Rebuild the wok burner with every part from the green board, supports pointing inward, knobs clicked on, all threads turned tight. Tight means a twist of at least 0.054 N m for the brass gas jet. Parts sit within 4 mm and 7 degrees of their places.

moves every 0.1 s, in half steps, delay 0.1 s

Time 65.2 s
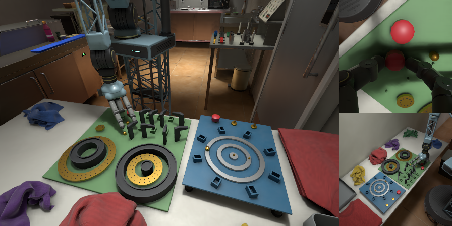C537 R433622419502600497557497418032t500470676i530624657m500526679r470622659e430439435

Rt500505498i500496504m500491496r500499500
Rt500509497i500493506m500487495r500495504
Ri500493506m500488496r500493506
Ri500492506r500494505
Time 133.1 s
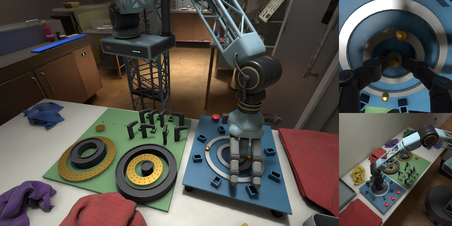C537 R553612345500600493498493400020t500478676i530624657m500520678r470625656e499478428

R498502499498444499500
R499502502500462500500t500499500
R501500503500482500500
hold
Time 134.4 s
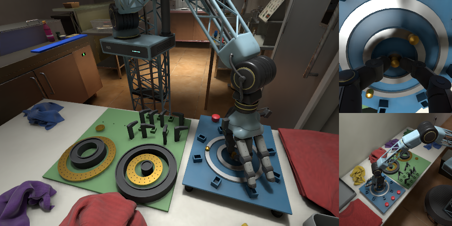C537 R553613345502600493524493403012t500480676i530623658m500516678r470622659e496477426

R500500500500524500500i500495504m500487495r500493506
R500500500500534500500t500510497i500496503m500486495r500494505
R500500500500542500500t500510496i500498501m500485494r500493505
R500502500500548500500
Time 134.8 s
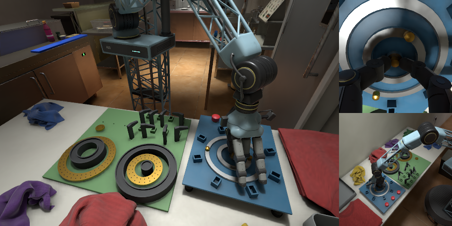C537 R553613345501600493502493400011t500481676i530614666m500515678r470615665e499477428

R500502500501550503500t500512495i500502498m500483493r500496503
R500502500501552503500m500482493r500497502
R502502501500552500500t500513495i500504497m500481492r500496502
R500502500500552500500
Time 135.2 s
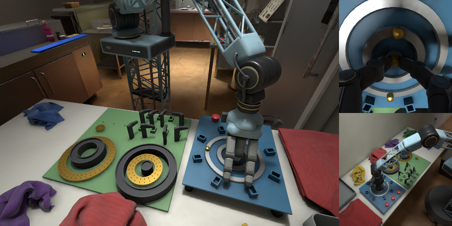C537 R553612345498600493467493406010t500482676i530611668m500515678r470609668e503478431

R500502500500552500500t500514494i500504497m500479491r500497502
R500502500500552500500
R501502498500552500500t500516494i500501499m500477490r500497502
R501502498500546500500
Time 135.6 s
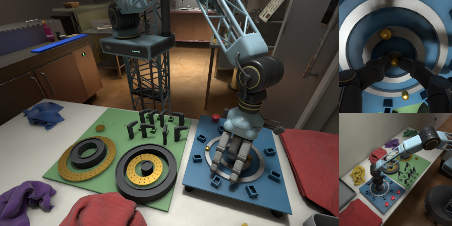C537 R553612345496600494435493424009t500482676i530612668m500514678r470606670e507480433

R503502497500538500500t500518493i500501499m500476489r500497502
R501502498500524500500t500519492m500475488r500497502
Ri500502498m500473487r500497502
R501504498
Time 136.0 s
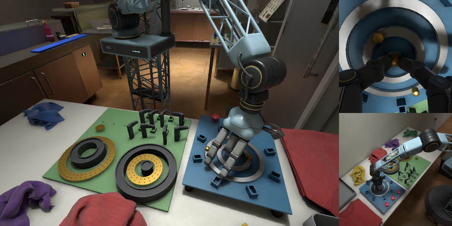C537 R553612345495600495423493437009t500482676i530608670m500514678r470603672e510481434

Rt500520491i500503498m500471486r500497501
hold
Rt500522490i500504497m500469484r500497501
Rt500517493i500501499m500476489
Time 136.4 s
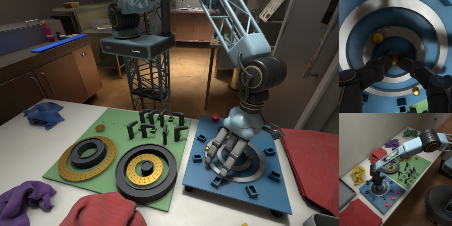C537 R553612345494600495423492437009t500482676i530608670m500514678r470600674e510481434

R501502498t500506498i500499500m500492497r500501500
Rt500499500i500501500m500501500
R499500497
Rt500499500m500501500
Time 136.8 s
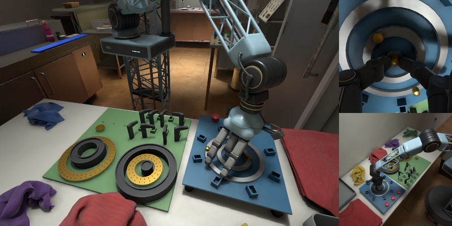C537 R553612345495600495422493437013t500480676i530605672m500516678r470601674e510481434

R501496498t500499500m500501500
R501496498t500498500i500500501m500503500
R500488500t500494499i500506496m500507500r500508495
R497480501t500489499i500511492m500510500r500516490
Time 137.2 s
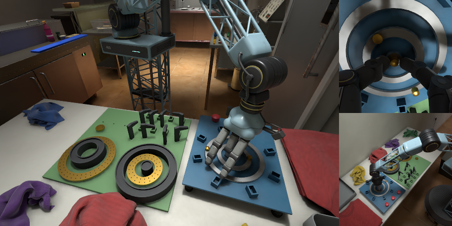C537 R553612345495600495422493437018t500477676i530608670m500519678r470602673e509481434

R493464501500496500500t500488500i500511491m500512500r500516489
R478454500502488501500t500488500i500508494m500512500r500514490
R442460494503468499500t500489500i500505496m500512500r500510492
R405476490501448498500t500489500i500505496m500512500
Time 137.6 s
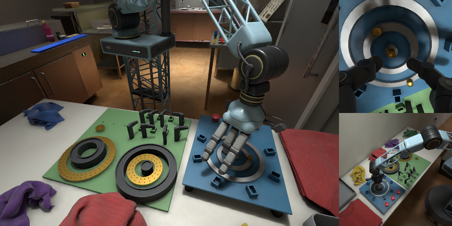C537 R548604345495600495429493429046t500464676i530616664m500533678r470621660e505474435

R382494489501436498500t500490500i500505496m500510500
R381502491503434499500t500494500i500505496r500502498
R381510491503434499500i500505496
R380516488503434499500i500505496m500502500
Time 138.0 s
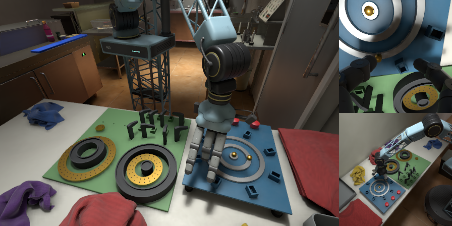C537 R524604343499600494468494405064t500455676i530621660m500542678r470624657e487464429

R382516489503436499500
R383518490502436501500
R383520490502436501500i500502498
R385520491502436501500
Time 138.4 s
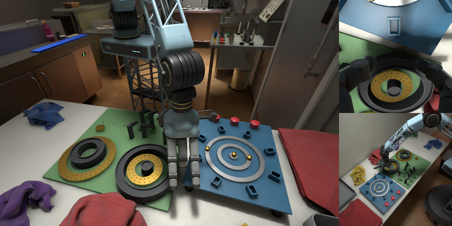C537 R500608341501600495514495401065t500455676i530623659m500543678r470625657e467461422

R396518491503442499500
R411516492502450501500
R429514493502462501500
R446512495502470501500
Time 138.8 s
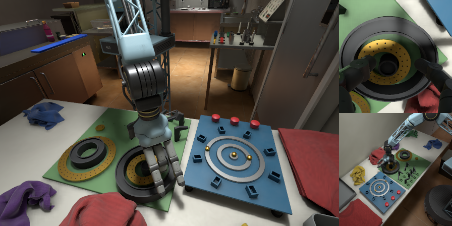C537 R482611339502600497549496413065t500455676i530623659m500543678r470625657e450461418

R464508498502480501500
R478504500500490500500
R494502500500496500500
hold
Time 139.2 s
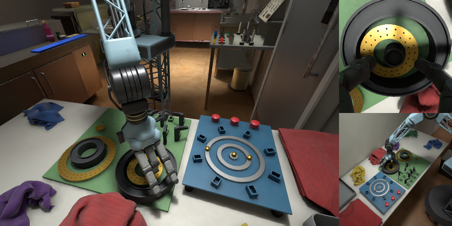C537 R477612339502600498557497418065t500455676i530623659m500543678r470625657e446462417

R498500499
hold
hold
hold
R499508502t500503500i500502498m500497500
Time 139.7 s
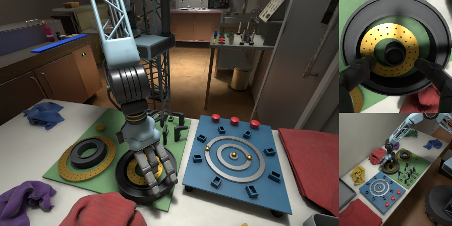C537 R476613338502600498557497418065t500455676i530623659m500543678r470625657e445462417

R499518502t500505500m500495500
R499530502m500495500
R500534500t500505500m500495500
R500530500t500505500m500495500
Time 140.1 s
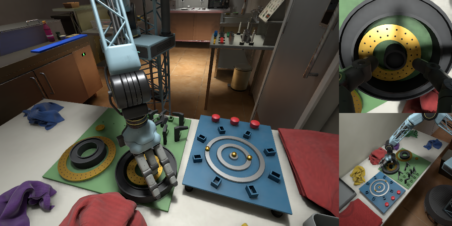C537 R476618339502600498557497418056t500459676i530622659m500538678r470625657e446465415

R500522500t500505500m500495500
Rt500505500m500495500
Rt500505500m500495500
Rt500505500m500495500
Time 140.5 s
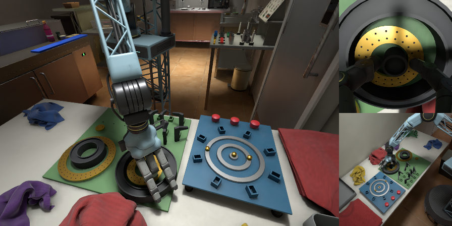C537 R476621339502600498557497418044t500465676i530622659m500532678r470625657e446467414

Rt500505500m500495500
Rt500505500m500495500
Rt500501500m500499500
Rt500509498i500501499m500487496r500497503
Rt500518494i500497502m500473490r500494505
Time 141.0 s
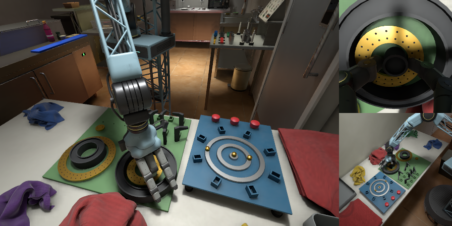C537 R476621339502600498557497418037t500468676i530622660m500529678r470624657e446467414

R500492500t500524491i500494505m500464485r500493506
R502482501i500492506r500492506
R508464501t500524491i500494504m500464484r500492506
R520450504i500496503r500492506
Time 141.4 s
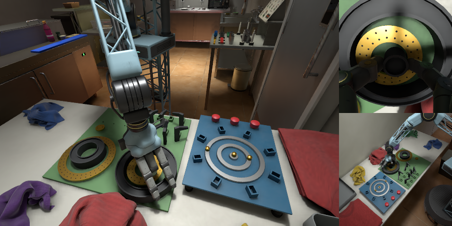C537 R477617339502600498557497418034t500470675i530609669m500528678r470615665e446465415

R550442505500498500500i500499500r500492505
R579444508500496500500r500492505
R600456510500494500500i500501499r500492505
R604462509499494502500i500495503r500492505
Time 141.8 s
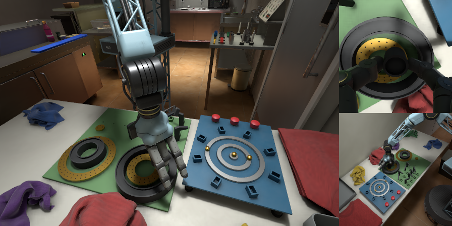C537 R491607340502600498559497419034t500470675i530608670m500528678r470605671e453460419

R604468509500494500500i500493504r500492504
R606472510500494500500
R606476510500494500500i500496502r500495502
R608478509500494500500i500497502r500497501
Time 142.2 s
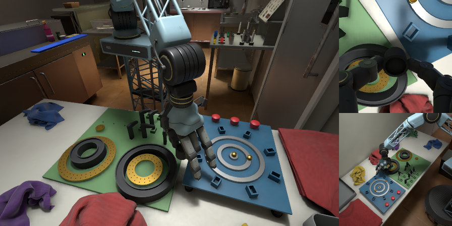C537 R512601342502600498562497422034t500470675i530601674m500528678r470597675e465461421

R608480509500496500500
R608486509500496500500
R610490510498494499500i500500499
R608494511499494497500
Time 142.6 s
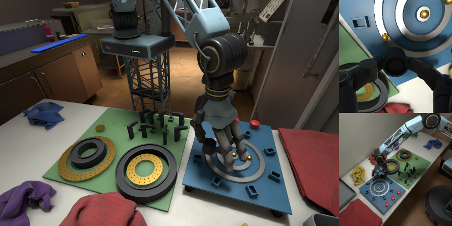C537 R535598343501600498565497424034t500470675i530599675m500528678r470595676e477465423

R595502510501496498500i500500499
R579512508500496500500i500496502
R554520505
R529524503
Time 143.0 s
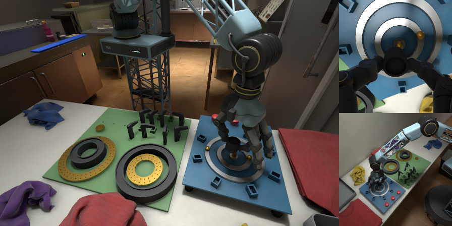C537 R552600345501600498567498426034t500470675i530596676m500528678r470595676e487473423

R508520501
R502512501
hold
hold
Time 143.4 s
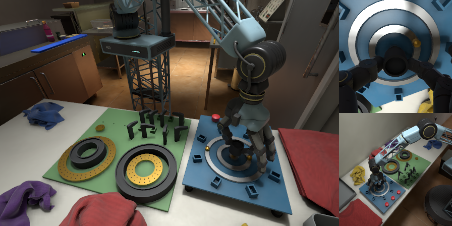C537 R553603345502600498567497426034t500470675i530595677m500528678r470595676e488475422

hold
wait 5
R497502501
R497506501
R497514501501498498500
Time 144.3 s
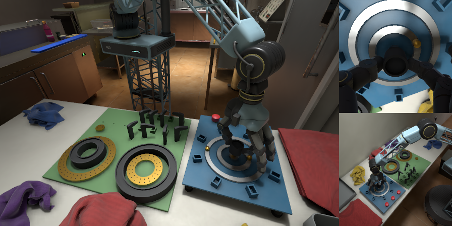C537 R553604345502600498567497426034t500470675i530595677m500528678r470595676e488475422

R498520499
R498524499
R498524499498500499500
R499518502
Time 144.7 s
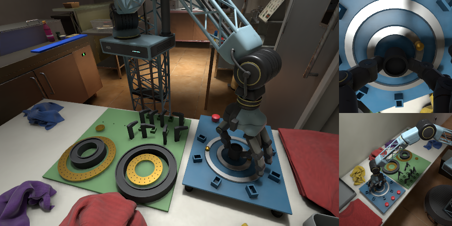C537 R553609345503600498568497427034t500470675i530595677m500528678r470595676e488478421

R499510502
R499504502
hold
hold
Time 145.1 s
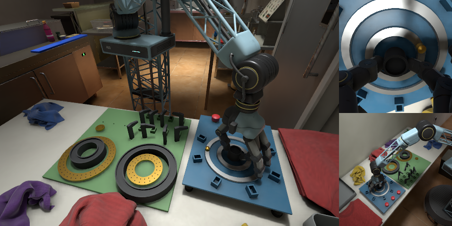C537 R553611345503600497568496427034t500470675i530595677m500528678r470595676e488478421

R500498500
Rt500518494m500472489
Rt500506498m500490497
R500496500t500499500m500500501
Rm500501500
R500496500
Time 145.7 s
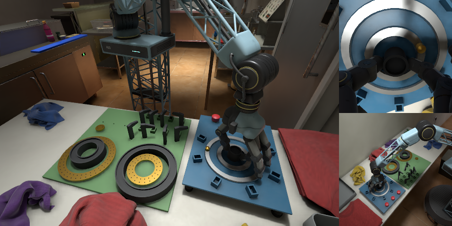C537 R553610345503600497568496427038t500468676i530595677m500530679r470595676e488478421

R497496501t500499500m500500499
R497494501t500497500m500502500
R499488502t500493500i500510495m500506500r500510495
R499480502i500517491m500507500r500517491
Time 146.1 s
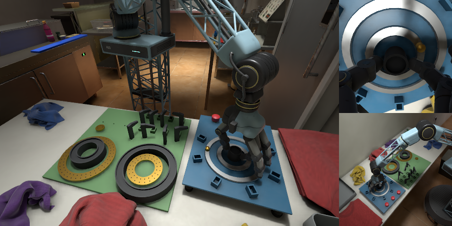C537 R553609345503600497568496427044t500465676i530597676m500532678r470597675e488478421

R495464502t500496500i500522486m500504500r500517490
R483452506500498500500i500518487r500516490
R452448517500496500500r500513491
R420454528500494500500i500507494r500510492
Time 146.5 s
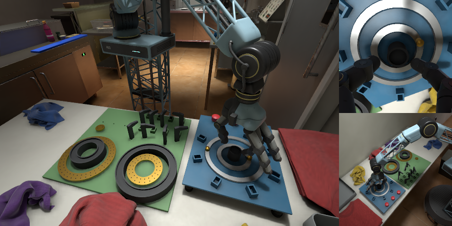C537 R549601347503600497569496428052t500462676i530620661m500537678r470619662e484470424

R400466535502492501500i500504496
R394476537502492501500i500503497
R394484539502492501500r500504496
R394486539502492501500
